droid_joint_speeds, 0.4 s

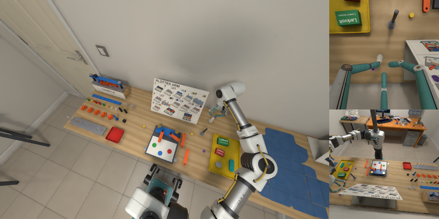R joints 116 21 -89 67 99 -100 -21, 762 -124 921, -1 1 -100, 38 92 0, 26, tips 0 -19 199, 17 10 199, -17 10 199. Torso joints 182. Base. Camera 238 26 1681, 43 24 -87, 47 -88 -1

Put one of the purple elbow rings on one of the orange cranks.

[-0.22, -0.14, -0.02, -0.47, -0.17, 0.16, -0.14, 0.85, 0.000, 0.000, 0.000, 0.000, 0.000, 0.000, 0.000, 0.000, 0.000, 0.000, 0.000, 0.000, 0.000]
